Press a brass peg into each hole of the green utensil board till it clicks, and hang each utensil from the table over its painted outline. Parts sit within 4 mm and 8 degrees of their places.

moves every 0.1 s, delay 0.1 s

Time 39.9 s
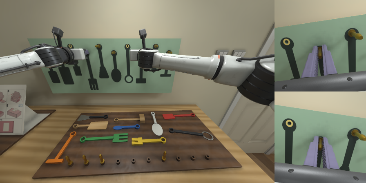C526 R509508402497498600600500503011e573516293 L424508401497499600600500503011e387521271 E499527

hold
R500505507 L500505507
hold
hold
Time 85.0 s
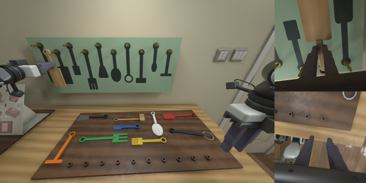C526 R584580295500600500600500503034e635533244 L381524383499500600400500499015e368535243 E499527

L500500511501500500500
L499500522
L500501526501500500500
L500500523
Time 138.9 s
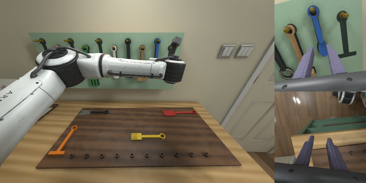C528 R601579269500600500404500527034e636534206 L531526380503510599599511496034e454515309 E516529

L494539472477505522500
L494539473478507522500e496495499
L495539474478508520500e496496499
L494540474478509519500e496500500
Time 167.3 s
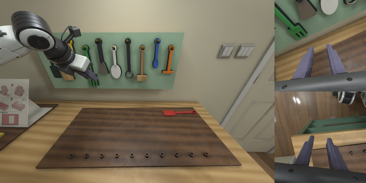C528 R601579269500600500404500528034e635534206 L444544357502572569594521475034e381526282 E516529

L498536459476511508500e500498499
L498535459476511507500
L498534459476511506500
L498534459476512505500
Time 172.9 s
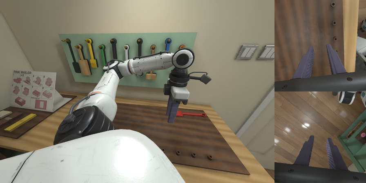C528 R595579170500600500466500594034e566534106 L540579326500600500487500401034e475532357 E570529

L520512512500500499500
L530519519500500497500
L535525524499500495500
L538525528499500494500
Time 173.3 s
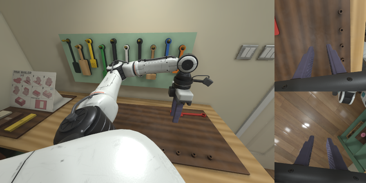C528 R595579170500600500466500594034e565534106 L550585332503600499487500401034e478533357 E570529

L539523530500500493500
L539519532500500493500e515502499
L539516534500499493500e515501499
L540513535500499493500e518503498
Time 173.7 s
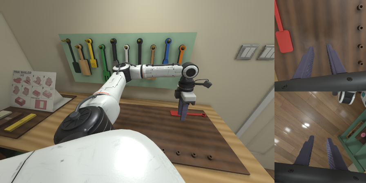C528 R595579170500600500466500594034e565535106 L567595345511599498487499401034e485535357 E570529

L540512536500500493500e521504497
L539509537500500494500e525503495
L539507537500500494500
L538507536501500494500
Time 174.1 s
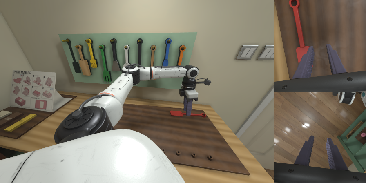C528 R595579170500600500466500594034e565534106 L584600361519598496488499401034e495536355 E570529

L534507532501500494500
L524508521
L513509511
L506505504
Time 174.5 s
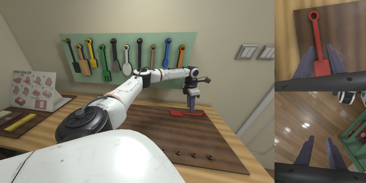C528 R595579170500600500466500594034e565534106 L597604372525597496487500401034e508539351 E570529

hold
L500500500500499499500
L500500501
L501501501
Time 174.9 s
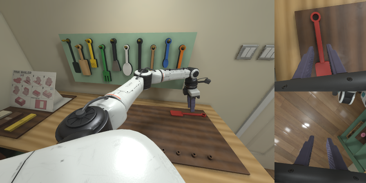C528 R595579170500600500466500594034e566534106 L597605373526597497488500401034e509540350 E570529

L503508500
L505517500500499500500
L506522501
L506522500
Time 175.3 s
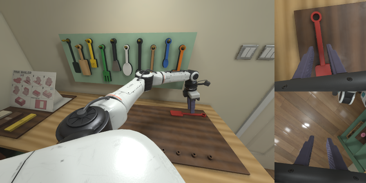C528 R595579170500600500466500594034e566534106 L599611373526597497489500401034e512542349 E570529

L504517500
L503511500500500500466
L502506500
hold
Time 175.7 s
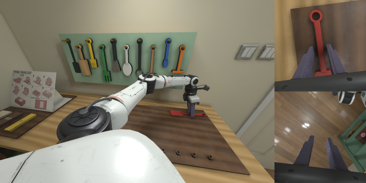C528 R595579170500600500466500594034e566534106 L601617373526597497489500401030e513545348 E570529

hold
hold
L500500500
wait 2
L500489500e499491501
L498477500
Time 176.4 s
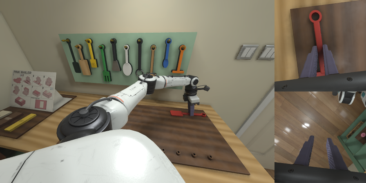C528 R595579170500600500466500594034e565534106 L601616373525597497489500401015e514544348 E570529

L488468499500499500500
L476466498500498500500
L464468499499496500500
L455473499497494501500
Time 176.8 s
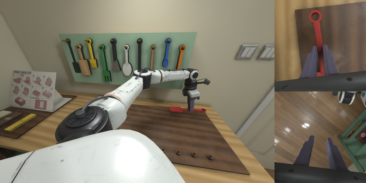C528 R595579170500600500466500594034e565534106 L595604373526597498491501400015e506539352 E570529

L451476499496491501500
L450478499496490501500
L449480500497489501500
L449480500497489501500
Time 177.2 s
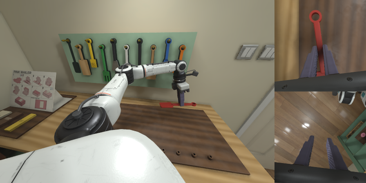C528 R595579170500600500466500594034e566534106 L575593373526596498503497400015e485537357 E570529

L449481500496489501500
L449482501496489501500
L448482502496490501500
L448482502496490501500
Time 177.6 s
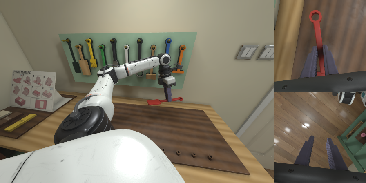C528 R595579170500600500466500594034e566534106 L552585373526596498520493402015e464539356 E570529

L448482503497489501500
L448483504499488500500
L449483505503487499500e466516484
L450483507507487498500e466519482
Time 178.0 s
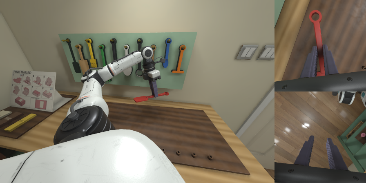C528 R595579170500600500466500594034e566535106 L527576375527596501539490408015e443545349 E570529

L453484508509487497500e468519480
L455485508511486496500e465513475
L457485509512486495500e460505469
L457484509512487494500e461500465
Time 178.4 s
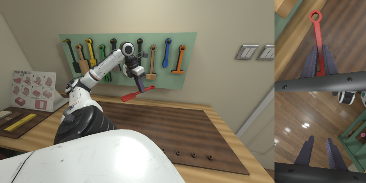C528 R595579170500600500466500594034e565535106 L508570378531593519555499416015e431551342 E570529

L456484509511488494500e466506464
L456484509511488493500
L456484510512488492500
L457484510512488492500
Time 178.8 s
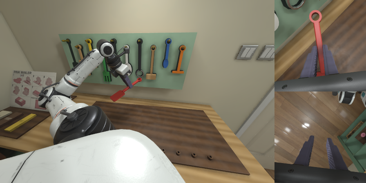C528 R596579170500600500466500594034e566534106 L489563382534584542570507429015e416554326 E570529

L457484509511488492500e491529472
L456483510511489491500e497532475
L456484511511489490500e499530475
L456484510512489490500e508535485
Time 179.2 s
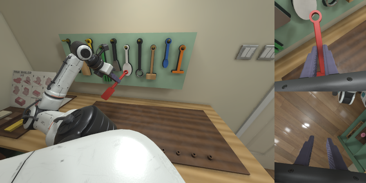C528 R595579170500600500466500594034e565534106 L470556386535570562583508444015e410566312 E570529

L456483510512490490500e521541501
L455482511512490490500e525536507
L453482512513491491500e526530510
L451482512514492492500e527525515
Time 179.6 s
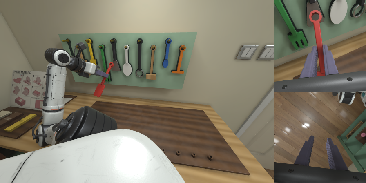C528 R595579170500600500466500594034e565534106 L450548391535551578591502459015e418582309 E570529

L450481513516493493500e523518514
L450479514517494494500e521511516
L449478514518495495500e517506515
L448479514518495496500e510502510
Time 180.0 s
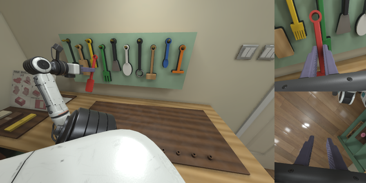C528 R595579170500600500466500594034e565534106 L428540397531528591595500468015e428590316 E570529

L448479514518494496500e505499508
L449478515518494496500e503495510
L449478517518494496500e502491513
L450478518517494496500
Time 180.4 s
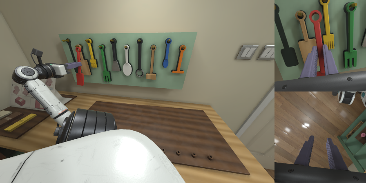C528 R595579170500600500466500594034e565534106 L405531403525500597597501475015e431590320 E570529

L451479520515495496500
L455480521512496497500
L466484520507497498500
L479489517503498499500
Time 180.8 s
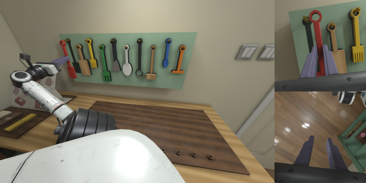C528 R595579170500600500466500594034e566534106 L383523412519477596598500481015e428581326 E570529

L490493512502499500500
L497496508
hold
L501498502
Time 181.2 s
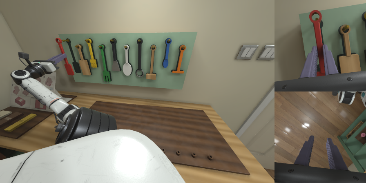C528 R595579170500600500466500594034e566534106 L377520417517474595598500482015e426575328 E570529

hold
hold
L503500511501500500500
L505501521503500500500
